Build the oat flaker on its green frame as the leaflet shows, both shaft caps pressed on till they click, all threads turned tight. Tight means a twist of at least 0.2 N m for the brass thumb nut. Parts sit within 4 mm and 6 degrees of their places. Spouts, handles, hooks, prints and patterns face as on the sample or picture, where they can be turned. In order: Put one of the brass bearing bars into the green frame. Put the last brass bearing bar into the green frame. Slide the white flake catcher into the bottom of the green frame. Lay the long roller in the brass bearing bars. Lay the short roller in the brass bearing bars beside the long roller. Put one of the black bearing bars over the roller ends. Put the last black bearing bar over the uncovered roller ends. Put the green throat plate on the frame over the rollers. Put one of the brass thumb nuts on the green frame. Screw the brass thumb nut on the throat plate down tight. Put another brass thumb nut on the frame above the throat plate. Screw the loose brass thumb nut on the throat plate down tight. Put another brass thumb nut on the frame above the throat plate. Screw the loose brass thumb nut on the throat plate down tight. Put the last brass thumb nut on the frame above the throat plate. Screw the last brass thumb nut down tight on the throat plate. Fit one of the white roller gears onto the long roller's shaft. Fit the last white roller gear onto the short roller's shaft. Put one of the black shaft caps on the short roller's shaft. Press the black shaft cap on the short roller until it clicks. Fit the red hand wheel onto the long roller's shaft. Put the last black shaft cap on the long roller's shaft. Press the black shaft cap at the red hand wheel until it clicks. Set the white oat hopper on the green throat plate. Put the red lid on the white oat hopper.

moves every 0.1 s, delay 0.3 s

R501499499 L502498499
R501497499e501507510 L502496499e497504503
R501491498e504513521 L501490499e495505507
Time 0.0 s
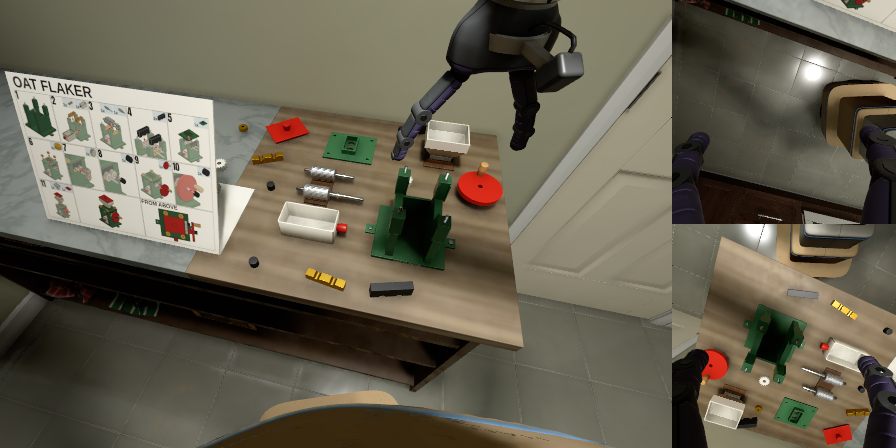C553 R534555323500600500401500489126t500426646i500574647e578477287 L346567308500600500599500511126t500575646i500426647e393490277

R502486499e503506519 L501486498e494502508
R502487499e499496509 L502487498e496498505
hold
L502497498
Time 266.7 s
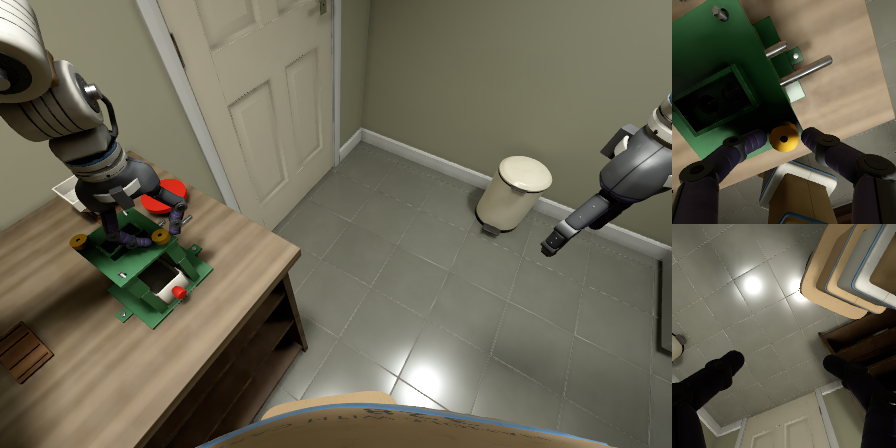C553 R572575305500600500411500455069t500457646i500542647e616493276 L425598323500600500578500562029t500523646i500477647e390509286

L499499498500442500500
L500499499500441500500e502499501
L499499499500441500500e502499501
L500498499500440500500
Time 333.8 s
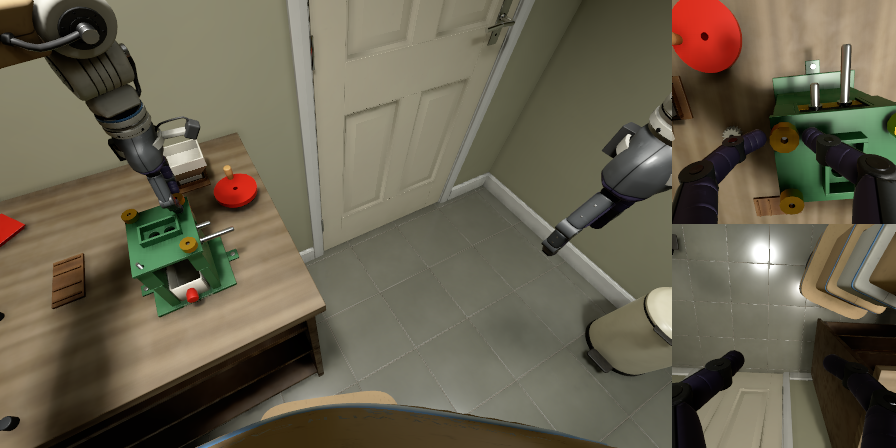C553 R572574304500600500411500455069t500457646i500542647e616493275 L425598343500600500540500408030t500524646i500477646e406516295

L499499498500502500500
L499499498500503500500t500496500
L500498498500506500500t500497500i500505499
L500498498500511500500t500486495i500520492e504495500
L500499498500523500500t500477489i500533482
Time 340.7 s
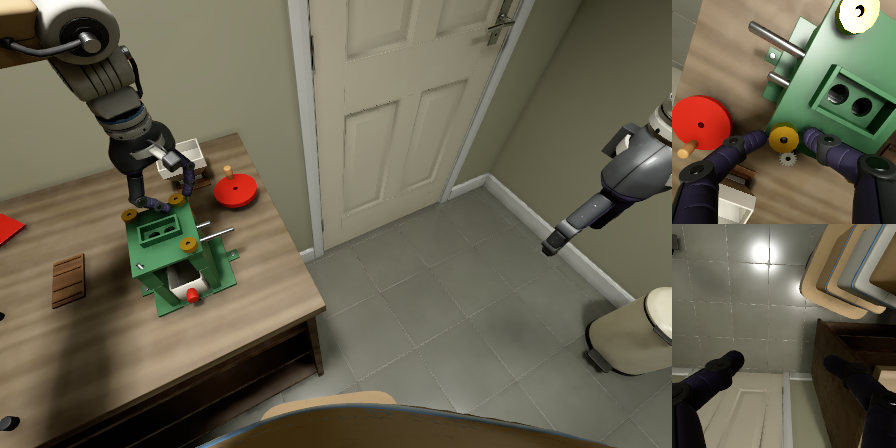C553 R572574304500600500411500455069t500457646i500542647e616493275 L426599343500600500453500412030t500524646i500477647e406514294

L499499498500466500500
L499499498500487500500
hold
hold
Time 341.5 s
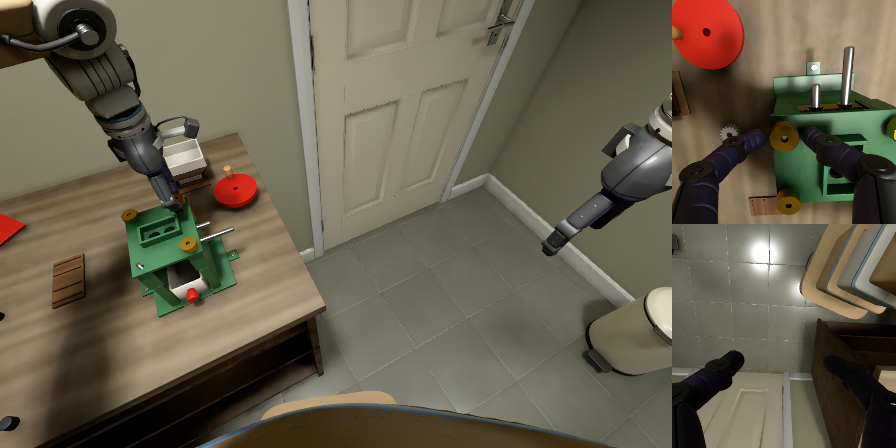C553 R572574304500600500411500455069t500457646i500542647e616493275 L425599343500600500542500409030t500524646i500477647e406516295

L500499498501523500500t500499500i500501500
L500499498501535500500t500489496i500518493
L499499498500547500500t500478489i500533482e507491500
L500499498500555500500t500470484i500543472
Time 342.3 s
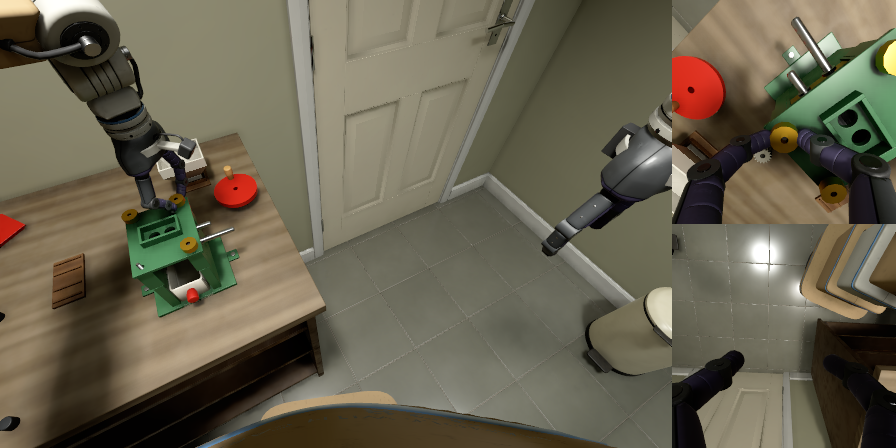C553 R572574304500600500411500455069t500457646i500542647e616493275 L426599343500600500472500404017t500518645i500484646e407512294

L500498498500559500500e503501501
L500498498500559500500e503501501
L499498498500559500500e501503501
L499498498500559500500
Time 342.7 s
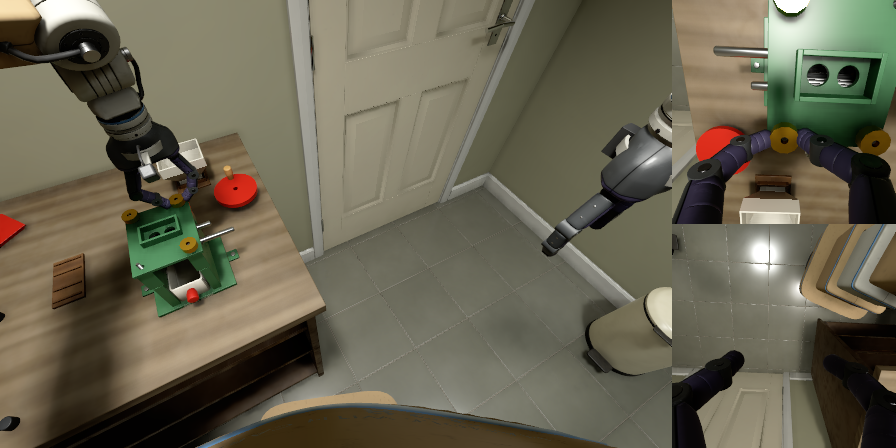C553 R572574304500600500411500455069t500457646i500542647e616493275 L426599343500600500409500458017t500518645i500484646e407510293

L499498498500558500500e502500500
L499498498500560500500e502502501
L499498498501559500500e500503501
L499498498501559500500e502500501
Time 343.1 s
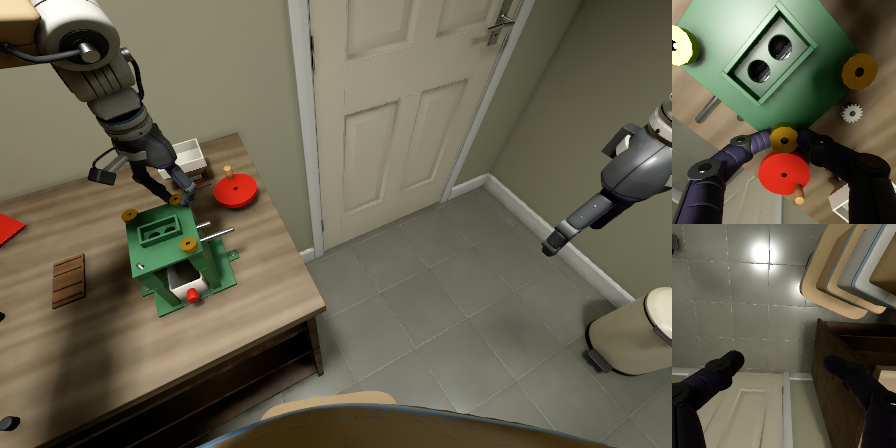C553 R572574304500600500411500455069t500457646i500542647e616493275 L426599343500600500408500540017t500518645i500484646e407510293

L499498498500559500500e503500501
L499498498500559500500e504501502
L499498498500560500500e503501501
L499498498501558500500e502501501
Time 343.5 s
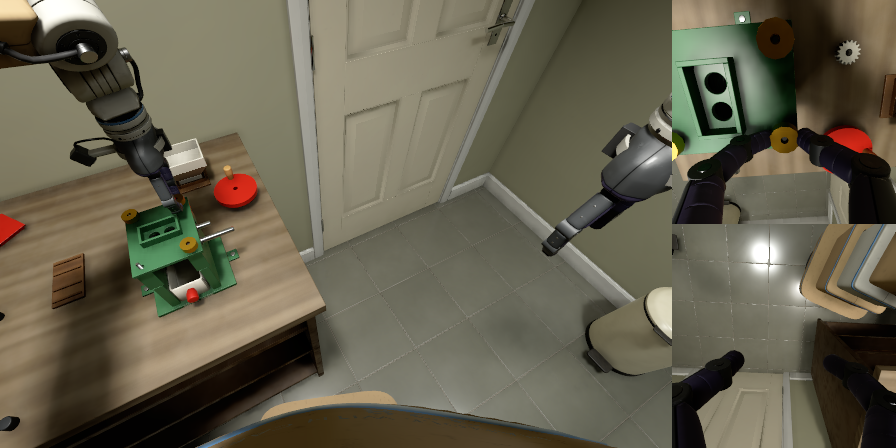C553 R572574304500600500411500455069t500457646i500542647e616493275 L426599343500600500470500595017t500518645i500484646e407510293

L500498498501560500500e502501501
L499498498500557500500e503503502
L499498499500551500500e503504502
L500498499500545500500
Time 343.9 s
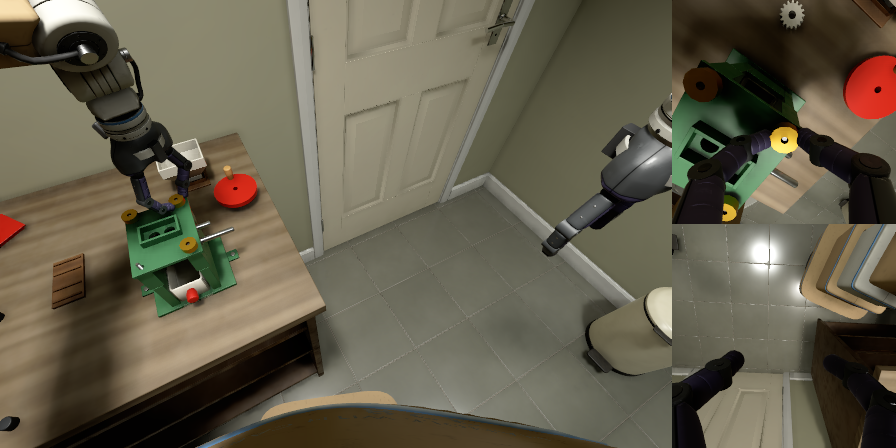C553 R572574304500600500411500455069t500457646i500542647e616493275 L425599343500600500561500580017t500518645i500484646e407510293

L500498498500537500500e503501501
L500498498500529500500
L499498498500518500500
hold
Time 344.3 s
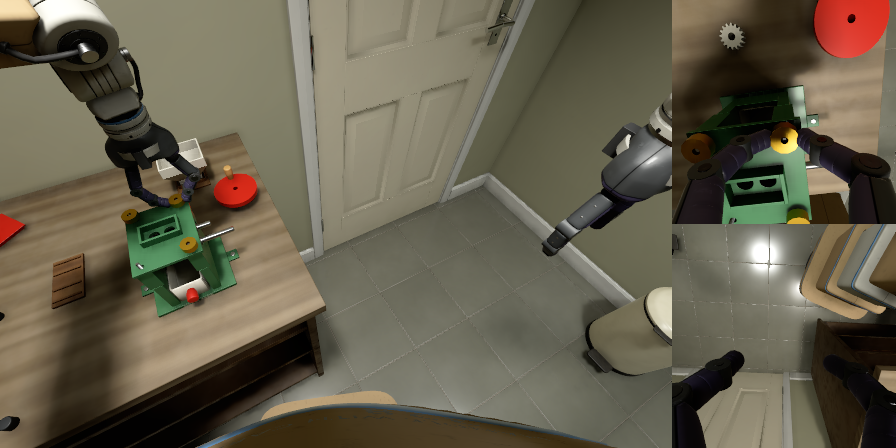C553 R572574304500600500411500455069t500457646i500542647e616493275 L425599343500600500598500522017t500518645i500484646e407510293

hold
hold
hold
hold
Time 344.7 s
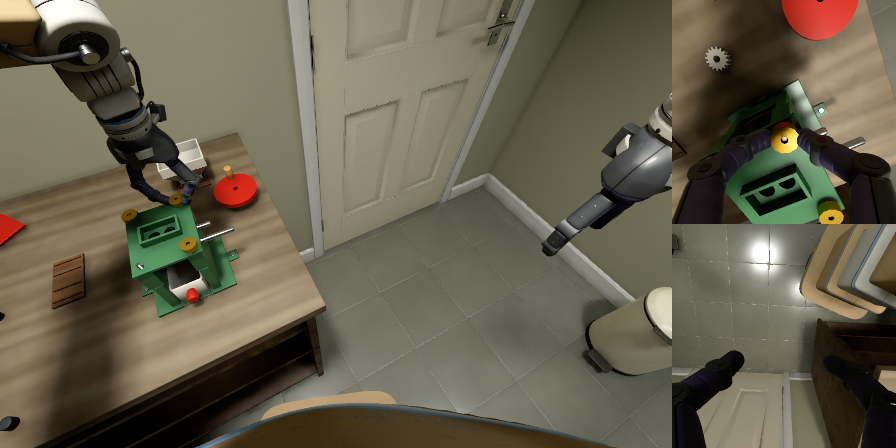C553 R572574304500600500411500455069t500457646i500542647e616493275 L425599343500600500600500501017t500518645i500484646e408510293

L500497498
hold
hold
Lt500477489i500533482
Lt500492497i500512496
Lt500501500i500499500
Lt500503500i500497500
Lt500503500
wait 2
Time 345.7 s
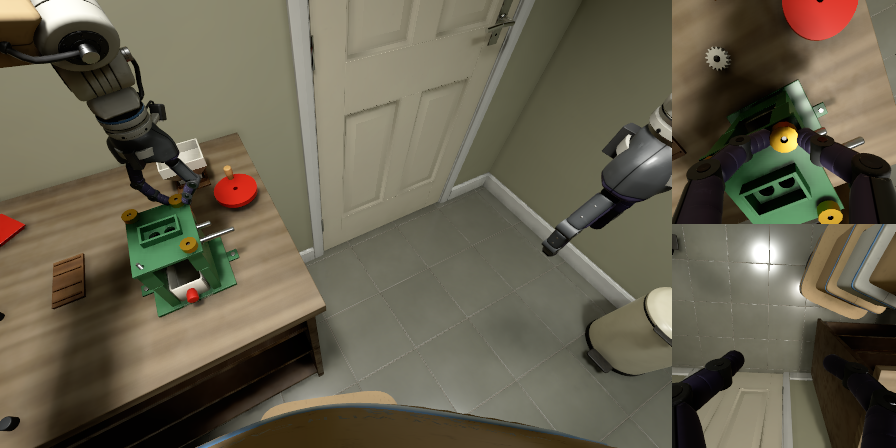C553 R572574304500600500411500455069t500457646i500542647e616493275 L426599343500600500600500501021t500519645i500481647e408510293

Lt500499500
Lt500499500
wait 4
L499500498
hold
hold
hold
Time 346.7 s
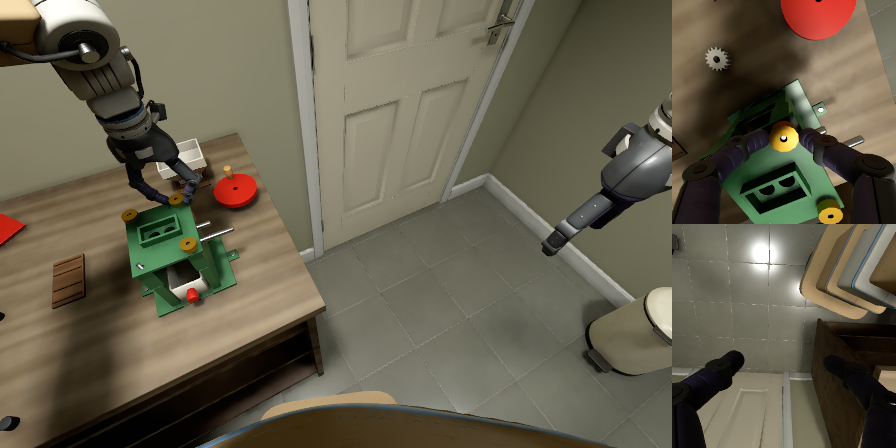C553 R572574304500600500411500455069t500457646i500542647e616493275 L426599343500600500600500500024t500521645i500480646e408510293

Rt500512500i500488500 L499489498
L498478495500501499500
Rt500512500i500488500 L493473481500503499500i500498500
Rt500503500i500495499 L488475464500505500500t500501500
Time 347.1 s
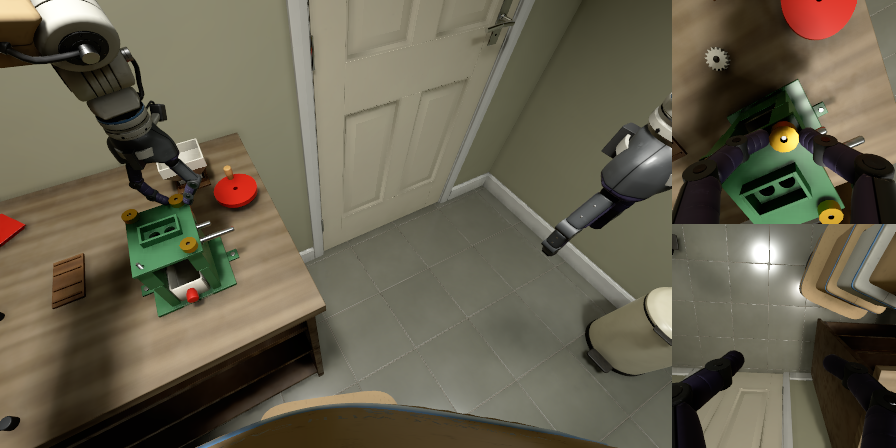C553 R572574304500600500411500455065t500459646i500541647e616493275 L425598343500600500600500501024t500521645i500480646e408509293

Rt500513497i500480495 L483478451500507500500t500502500i500498500
Rt500505499i500492498 L480481445500509500500i500498500
Rt500517495i500477492 L480483443499510500500t500502501
Rt500497502i500506503 L481483443499510500500
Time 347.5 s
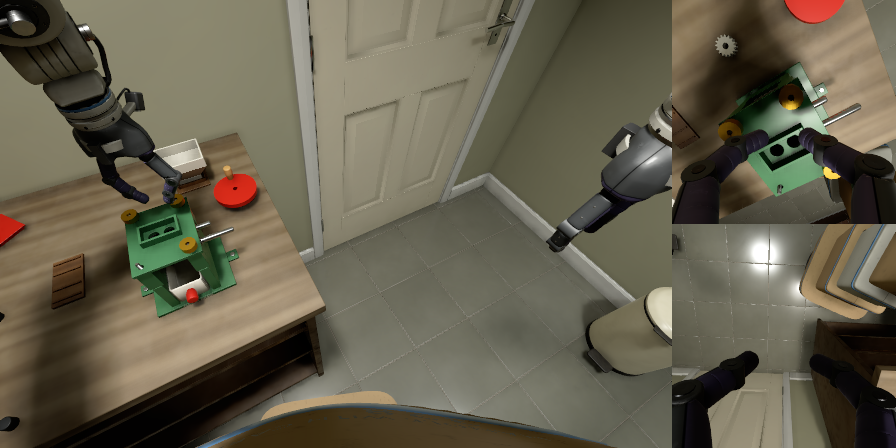C553 R572574304500600500411500455043t500470646i500529646e616493275 L422588334500600501600500495026t500521645i500479646e400502288

Ri500508503 L481483443499511500500
L481483443499510500500
L482484447498508500500e477492458
L484486453498506500500e482492461
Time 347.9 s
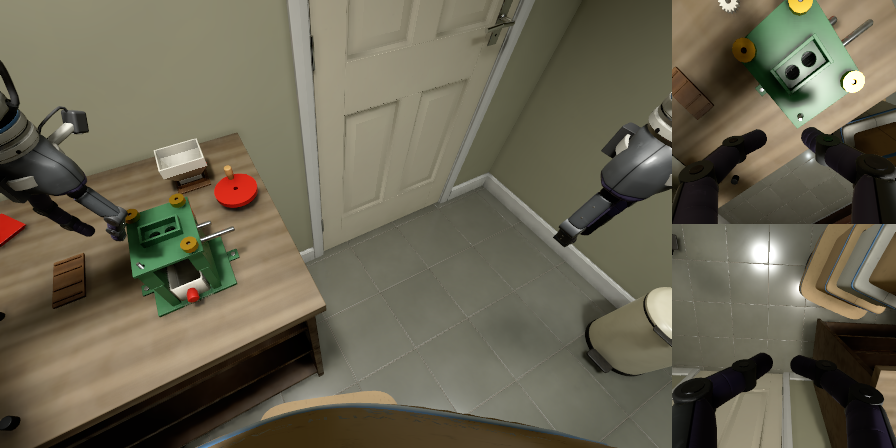C553 R572574305500600500411500455020t500480644i500516644e616493276 L414581311500600502598500481030t500524646i500477646e382496273

L489489464498504500500
L493492475499503500500
L496496487
hold
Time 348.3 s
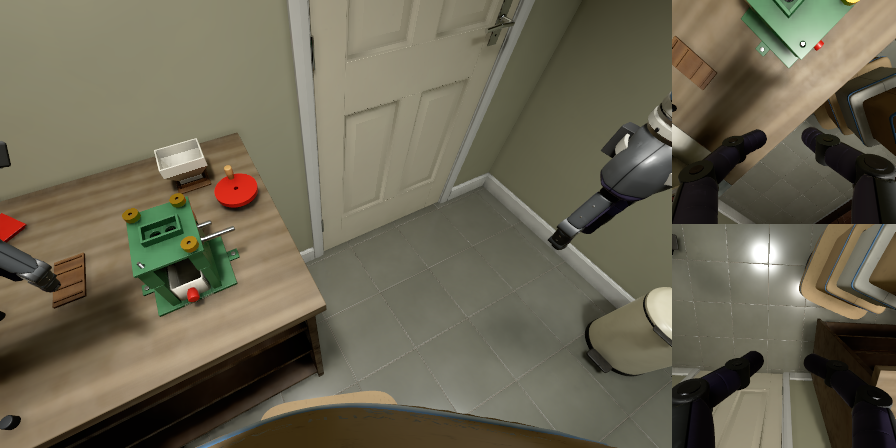C553 R572574305500600500411500455035t500474646i500525646e616493276 L406575290500600501595500470030t500524646i500477646e369494252

L500499498
hold
hold
hold
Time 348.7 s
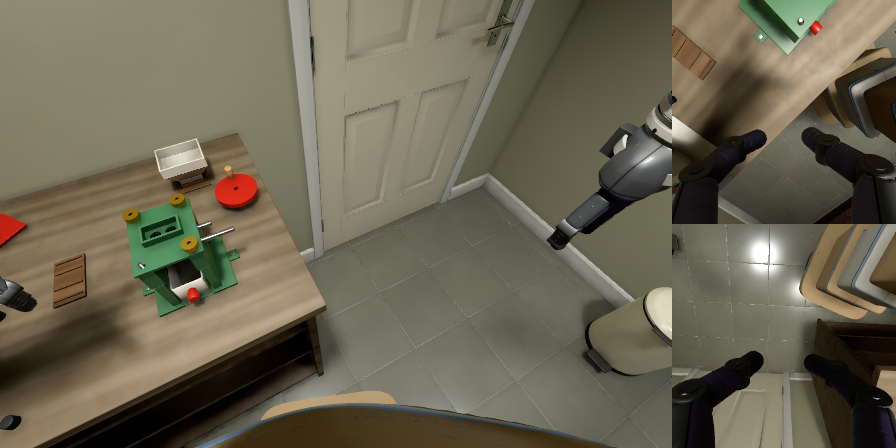C553 R572574305500600500411500455035t500474646i500525646e616493276 L405575287500600501595500469030t500524646i500477646e367495249

R499499498 L501498499
hold
hold
hold
B500500501
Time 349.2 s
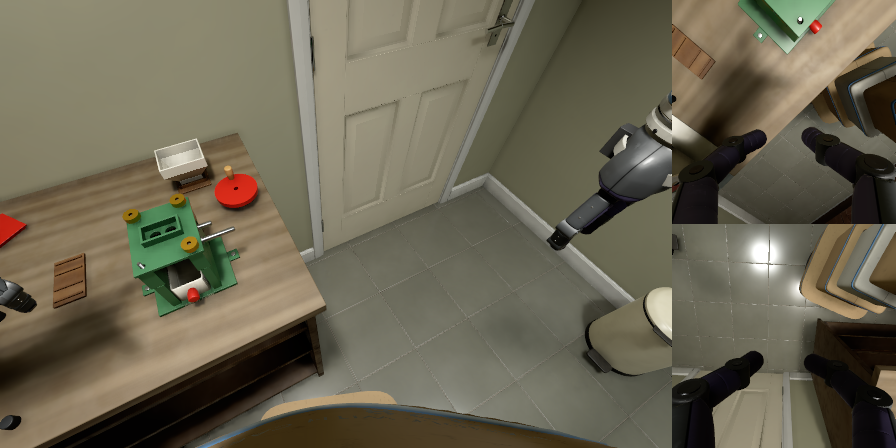C553 R571574305500600500410500455035t500474646i500525646e616493276 L405575287500600500595500469030t500524646i500477646e367495250

B500499506
B499498512
B498496519
B498496525
B498495532
B497494538
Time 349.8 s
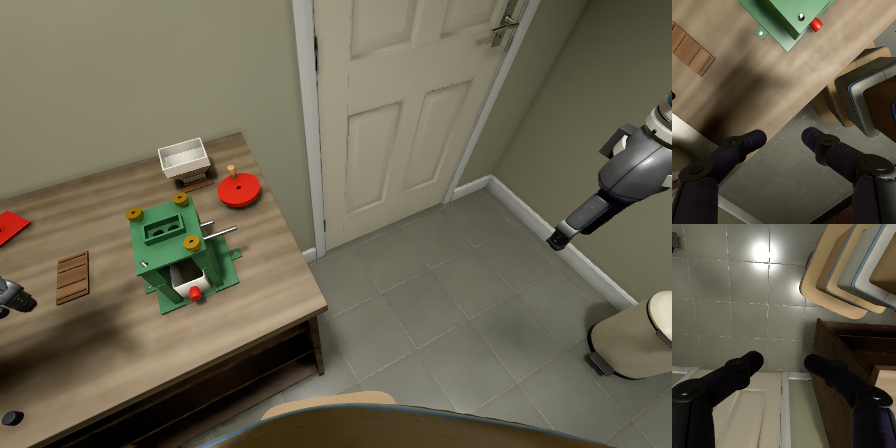C553 R571574305500600500411500455035t500474646i500525646e616493276 L405575287500600500595500469030t500524646i500477646e367494249

B497492544
B497491549
B496490555
B495490560
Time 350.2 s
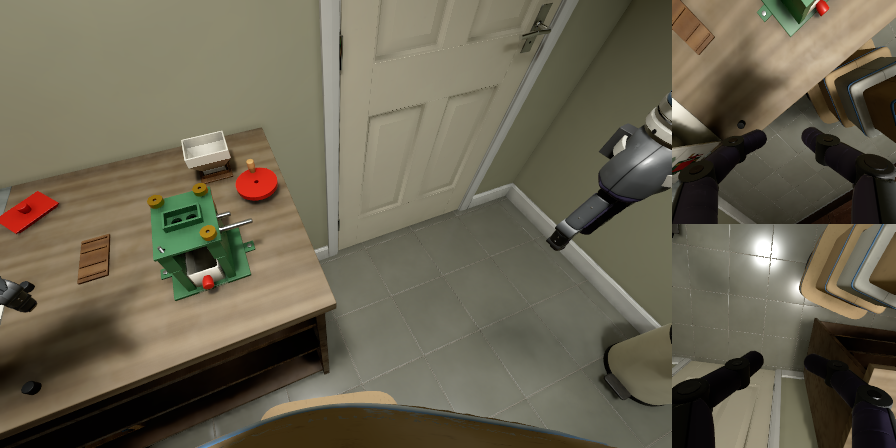C553 R571574305500600500411500455035t500474646i500525646e616493276 L405575287500600500595500469030t500524646i500477646e367494249

B495489565
B495488569
B495487573
B495487577
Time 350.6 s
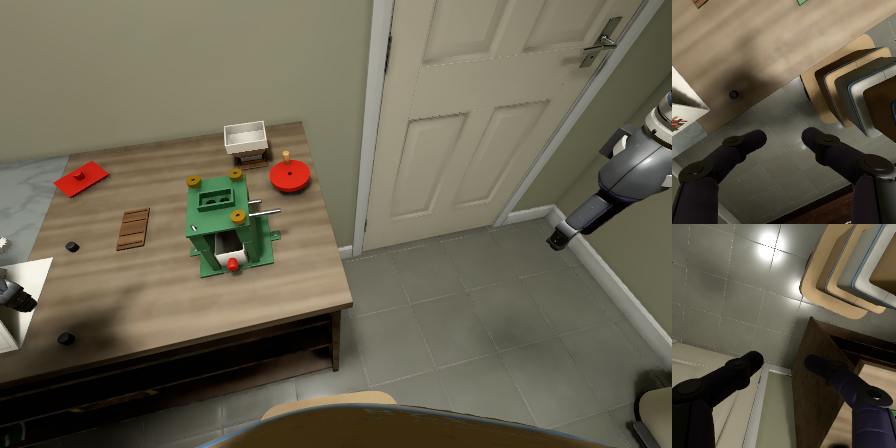C553 R571575305500600500411500455035t500474646i500525646e616493276 L405575287500600500595500469030t500524646i500477646e367494249

B495486580
B494485583
B494485584
B494485586
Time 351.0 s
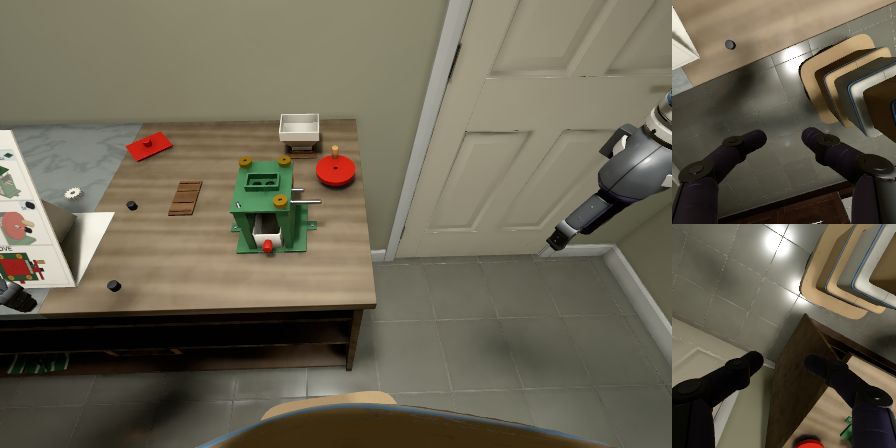C553 R571574305500600500411500455035t500474646i500525646e616493276 L405575287500600500595500469030t500524646i500477646e367495250

B494485589
B494485588
B494484590
B495484588
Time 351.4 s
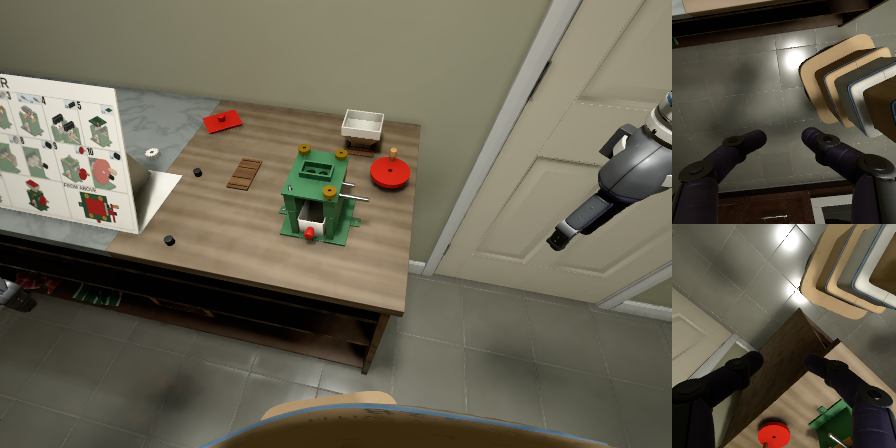C553 R571574305500600500411500455035t500474646i500525646e616493276 L405575287500600500595500469030t500524646i500477646e367495250

B495485586
B494485586
B494486584
R500498498 B494486582
